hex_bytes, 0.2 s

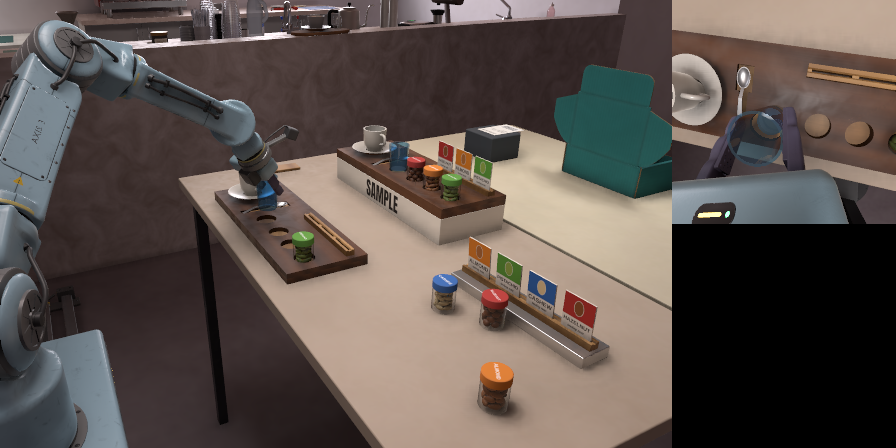R -128 444 1143, 36 84 40, 74 0 -68, 46. Base. Camera 542, 0 42 91, 100 0 0

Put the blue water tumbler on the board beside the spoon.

8017FD7FC7F77FB7FE6D2800800800
